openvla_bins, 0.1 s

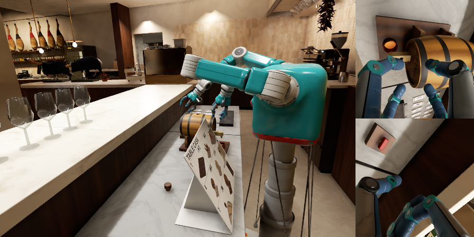R 53 -75 1441, -59 74 32, -76 -64 9, 56, tips 0 -35 123, -17 0 79, 0 34 123, 10 0 102. L 226 -23 1169, -22 82 52, -84 11 -53, 46, tips 0 29 123, 30 0 123, 0 -29 123, -29 0 123. Base. Camera 555, -4 -96 -28

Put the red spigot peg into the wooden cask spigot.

129 133 133 143 111 120 112 128 128 128 128 128 128 128 128 128 128 128 128 128 128 128 128 128 128 93 128 128 128 128 128 128 128 128 128 128 128 128 128 128 128
